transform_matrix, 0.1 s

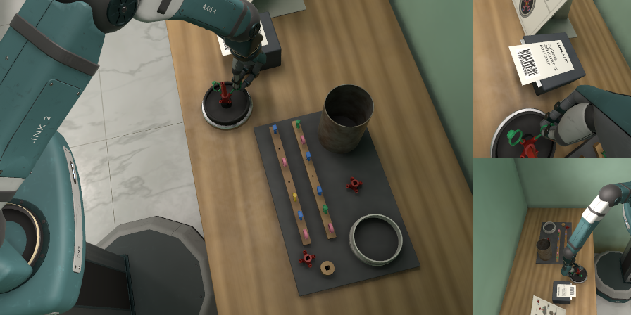R 469 338 69, -47 -23 -85, 75 41 -52, 0, tips 15 42 124, 24 51 126, 6 53 125. Base. Camera 418 -187 945, 1 36 -93, 97 -22 -8
matrix: -0.468 0.751 -0.465 0.469 0.884 0.407 -0.230 0.338 0.017 -0.519 -0.855 0.069; gripper: 0.000; thumb: 0.015 0.042 0.124; index: 0.024 0.051 0.126; middle: 0.006 0.053 0.125
base: 0.000 0.000 0.000

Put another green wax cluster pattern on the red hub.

matrix: -0.468 0.752 -0.464 0.467 0.884 0.406 -0.232 0.338 0.014 -0.519 -0.855 0.068; thumb: 0.016 0.047 0.123; index: 0.023 0.047 0.124; middle: 0.006 0.051 0.124
base: 0.000 0.000 0.001
